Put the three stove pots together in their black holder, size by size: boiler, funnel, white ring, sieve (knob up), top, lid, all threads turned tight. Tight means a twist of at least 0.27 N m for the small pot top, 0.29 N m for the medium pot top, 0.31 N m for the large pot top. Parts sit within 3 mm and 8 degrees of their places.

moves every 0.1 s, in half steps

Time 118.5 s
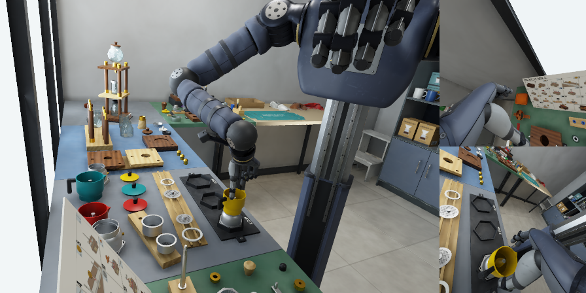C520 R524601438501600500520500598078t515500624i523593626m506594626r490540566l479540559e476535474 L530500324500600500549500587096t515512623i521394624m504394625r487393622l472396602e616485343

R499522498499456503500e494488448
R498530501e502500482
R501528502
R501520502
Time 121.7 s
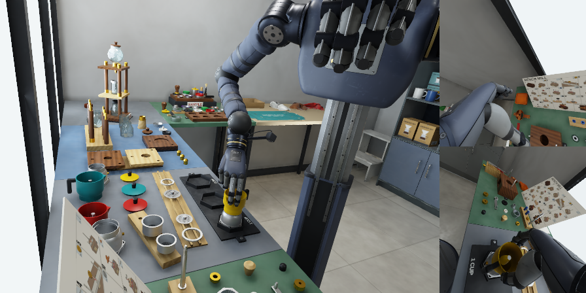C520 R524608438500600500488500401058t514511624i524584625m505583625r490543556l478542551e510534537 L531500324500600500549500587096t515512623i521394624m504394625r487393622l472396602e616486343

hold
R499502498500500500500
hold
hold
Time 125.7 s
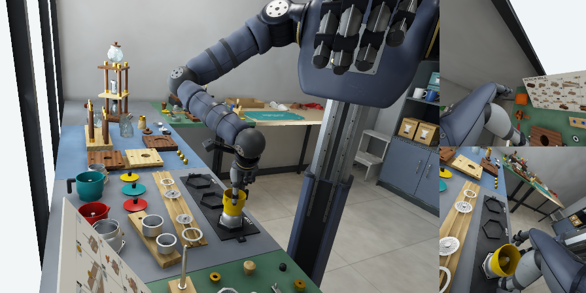C520 R523606438500600500509500600078t515500624i524594626m506594625r490540566l479539560e476534468 L530500324500600500549500587096t515512623i521394624m504394625r487393622l472396602e616486343

R501520502
hold
R500502500
hold
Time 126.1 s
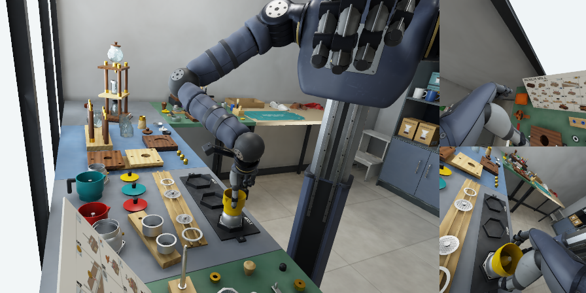C520 R523608438500600500509500600078t515500624i524594626m506594625r490540566l479539560e477535468 L530500324500600500549500587096t515512623i521394624m504394625r487393622l472396602e616486343

hold
R501500497t500508500i500493500m500493500
R499500496t500513500i500489500m500488500
Rt500513500i500489500m500488500
R502498499500506500500t500511500i500489500
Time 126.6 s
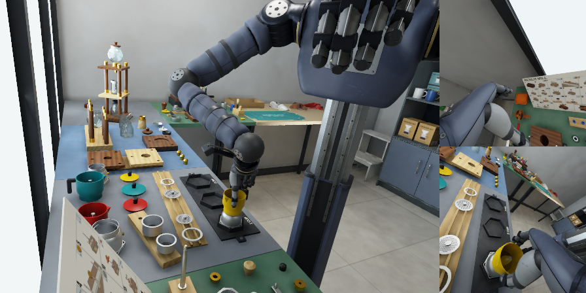C520 R523608438500600500509500600062t515508624i524585626m506586626r490540566l479539560e477535468 L530500324500600500549500587096t515512623i521394624m504394625r487393622l472396602e616486343

R502500499500544500500t501507500i500498500m500497499
R500500500500586500500t502523498i499492500m500490498r500500498l500500498
R498500501500606500500t504538492i498484498m500483496r500500497l500500497
R499500503499608498500t504541490i498481497m499480495l501500497
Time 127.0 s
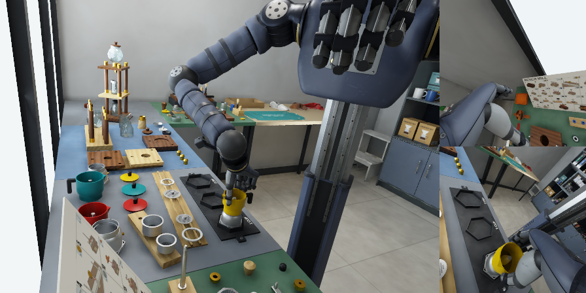C520 R523608437500600500558500581060t514511624i524585626m506585625r490540564l479539558e475533477 L530500324500600500549500587096t515512623i521394624m504394625r487393622l472396602e616486343

R501500502499608498500t504541490i498478497m499478495r500500497l501500497
R501500502500608500500r500500497
R504500502500608500500t505541489l500500497
R503500501499608498500m500479495r500500497
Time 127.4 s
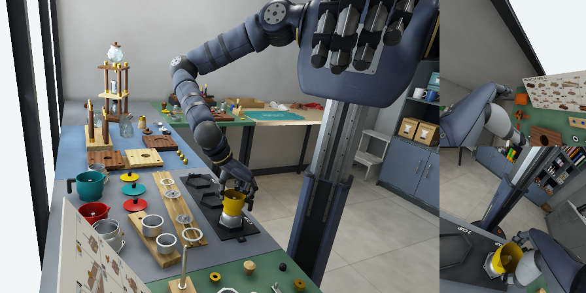C520 R523608438499600501599501513059t514511625i524584625m506584625r491540561l479539555e473526496 L530500324500600500549500587096t515512623i521394624m504394625r487393622l472396602e616486343

R501500502499604498500
R501500502499600498500r499501497l500501498
R503500501497590499500
R503500501497578499500e524492556
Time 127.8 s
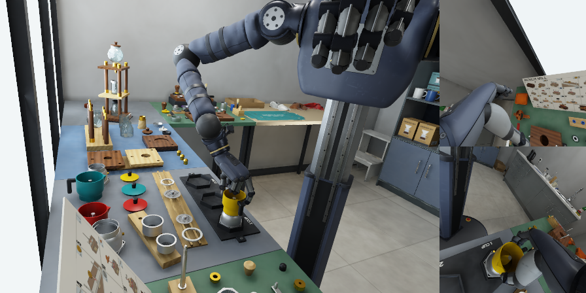C520 R523608438500600501586501449058t515511625i525584625m506584625r490540558l479539553e473518510 L530500324500600500549500587096t515512623i521394624m504394625r487393622l472396602e616486343

R503500501499572498500
R504500499500574500500i497479497r500501499l500501499e559528569
R506500498500576500500
R504500499497580499500
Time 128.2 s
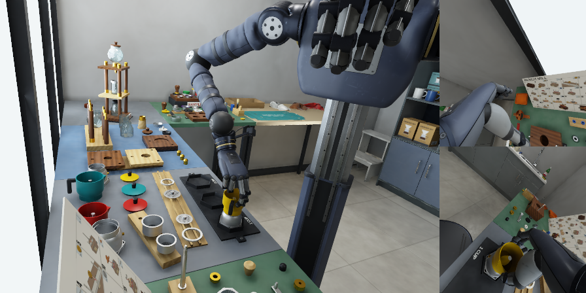C520 R523608438500600501546501411059t515510625i524584625m506584625r490541557l478540552e485523524 L530500324500600500549500587096t515512623i521394624m504394625r487393622l472396602e616485343

R503500501498588501500r500502499l500501499e653568585
R501500502501594502500e661566563
R500500500501566502500e608542531
R500500500498528501500
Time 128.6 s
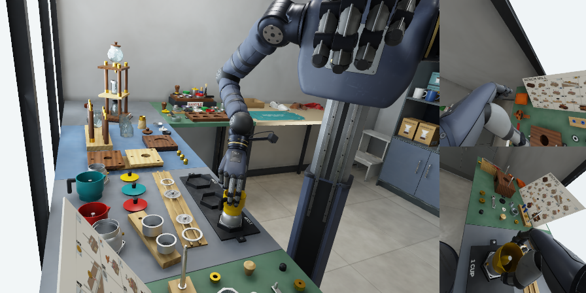C520 R524608438500600500482500402059t514510624i524584625m505584625r490543556l478542551e513535537 L531500324500600500549500587096t515512623i521394624m504394625r487393622l472396602e616486343

hold
R497500499500500500500
hold
Rt503534493i498483498m501484497
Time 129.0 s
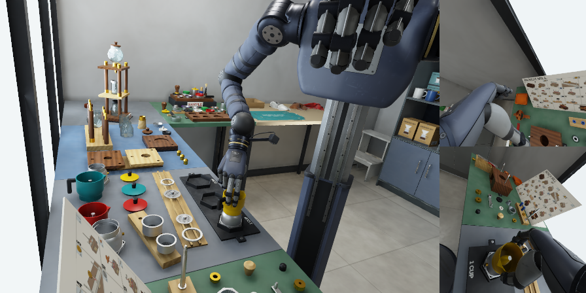C520 R523608438500600500479500402059t515510624i524584625m505584625r490543556l478542551e514535537 L530500324500600500549500587096t515512623i521394624m504394625r487393622l472396602e616486343

Rt501513499i499494500m500494499
Rt500499500i500501500m500501500
Rt500498500i500502500m500502500
Rt500497500i500503500m500503500
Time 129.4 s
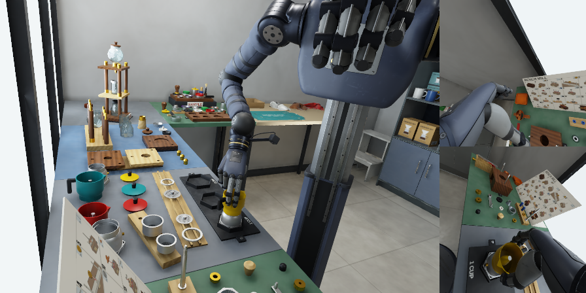C520 R523608438500600500479500402063t515508624i524586626m505586625r490543556l478542551e514535537 L530500324500600500549500587096t515512623i521394624m504394625r487393622l472396602e616486343

Rt500497500i500504500m500504500
Rt500489499i500510500m500510500r500499502l500499501
Rt500492500i500507500m500507500r500498506l501498505
Rt500495500i500503500m501503500r500499505l500499504
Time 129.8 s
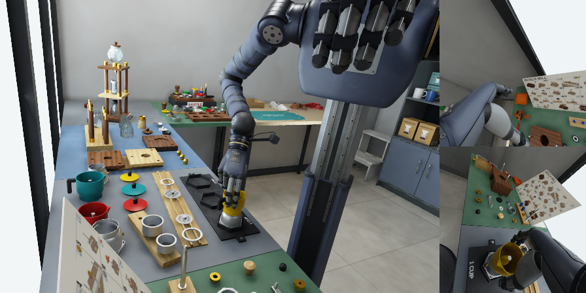C520 R523608438500600500479500402080t515500624i524595626m506594626r490542558l478541552e515535537 L530500324500600500549500587096t515512623i521394624m504394625r487393622l472396602e616486343

Rr500499503l501499506
Rt500501500r500498504
Rt500501500i500499500l501499504
Rl500500502
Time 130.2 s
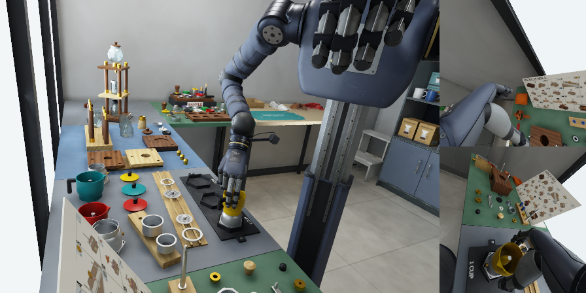C520 R523608438500600500479500402079t515499624i524594626m506594626r490540563l479539558e515535537 L530500324500600500549500587096t515512623i521394624m504394625r487393622l472396602e616486343

R500494500t500501500r500500502
R500486500500496500500l500500501
R502476499500460500500e433468490
R502470499500418500500r500501501e368438466
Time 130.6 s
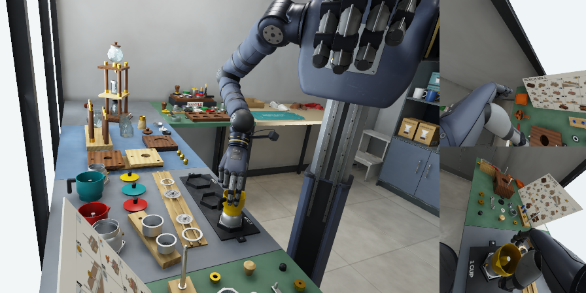C520 R524605438500600500491500400078t515500624i524593626m506594626r490540565l479539560e509532537 L530500324500600500549500587096t515512623i521394624m504394625r487393622l472396602e616486343

R501476497500404500500e341422436
R497488499500412500500e363428421
R494494502500420500500e399442421
R497496502500422500500
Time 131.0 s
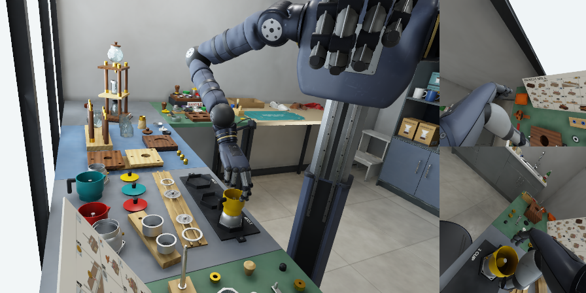C520 R524602438500600500548500412078t515500624i524593626m506594626r490540566l479539560e481518522 L530501324500600500549500587096t515512623i521394624m504394625r487393622l472396602e616486343

R498496501500422500500e458488441
R500498500502416499500
R503500501501404497500
R500500500501394497500
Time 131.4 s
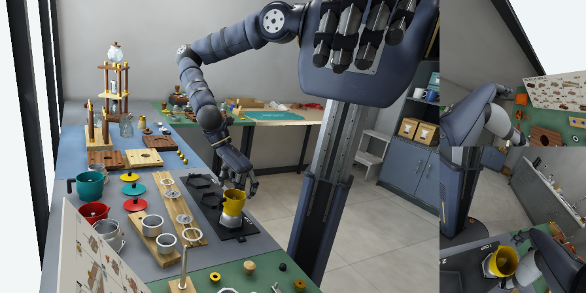C520 R523602438499600500590501456078t515500624i524593626m506594626r490540566l479539560e475520510 L530500324500600500549500587096t515512623i521394624m504394625r487393622l472396602e616486343

R501500497502390499500
R501498497500390500500
R502498499500392500500
R500500500501392502500
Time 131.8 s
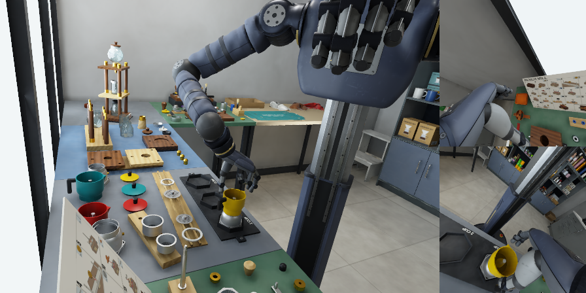C520 R524601438501600499590500544078t515500624i524593626m506594626r490540566l479539560e476531494 L530500324500600500549500587096t515512623i521394624m504394625r487393622l472396602e616486343

R499500498501390502500e507528406
R499506498501390502500
R499516498499392503500e512516417
R500526500499412503500e507504428
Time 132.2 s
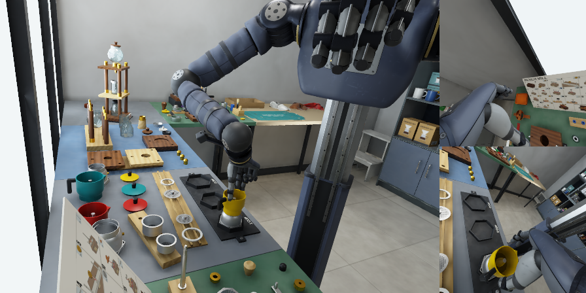C520 R524603438501600500529500596078t515500624i524593626m506594626r490540566l479539560e478536475 L530500324500600500549500587096t515512623i521394624m504394625r487393622l472396602e616486343

R499530498501454502500
R500526500
hold
hold
